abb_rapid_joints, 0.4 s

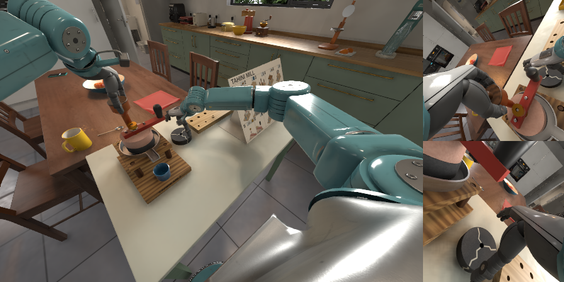R joints 91 42 -91 83 -122 44 -141, 669 -219 62, 10 3 -99, 96 25 11, 96, tips 15 -27 114, 21 120 115, 4 121 117. L joints 111 -1 -80 56 67 -77 42, 645 -48 261, 0 3 -100, -96 27 1, 46, tips 15 -14 124, 21 -74 125, 4 -75 125. Torso joints 237. Base. Camera 163 -47 492, 57 -41 -71, -59 -81 0
T_ROB_R: MoveAbsJ [90.8,42.5,-91.3,82.6,-122.0,43.9,-141.4], vmax, fine, tool0;
T_ROB_R: g_MoveTo 96.0;
T_ROB_R: Set_thumb [15.0,-26.5,114.3];
T_ROB_R: Set_index [21.3,120.2,115.5];
T_ROB_R: Set_middle [4.3,121.0,116.8];
T_ROB_L: MoveAbsJ [110.6,-1.5,-79.8,55.8,67.0,-77.4,42.3], vmax, fine, tool0;
T_ROB_L: g_MoveTo 45.7;
T_ROB_L: Set_thumb [15.4,-13.8,124.4];
T_ROB_L: Set_index [21.0,-73.9,125.2];
T_ROB_L: Set_middle [4.2,-75.1,124.9];
Set_torso [236.7];
Set_base [0.0,0.0,0.0];

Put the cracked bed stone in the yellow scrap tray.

T_ROB_R: Set_thumb [14.5,-26.6,114.8];
T_ROB_R: Set_index [21.3,120.3,115.6];
T_ROB_R: Set_middle [4.4,121.1,116.8];
T_ROB_L: MoveAbsJ [109.5,-1.1,-80.2,56.9,66.2,-76.8,43.1], vmax, fine, tool0;
T_ROB_L: g_MoveTo 30.9;
T_ROB_L: Set_thumb [17.6,-42.0,118.4];
T_ROB_L: Set_index [19.6,-57.4,121.4];
T_ROB_L: Set_middle [5.1,-64.5,122.1];
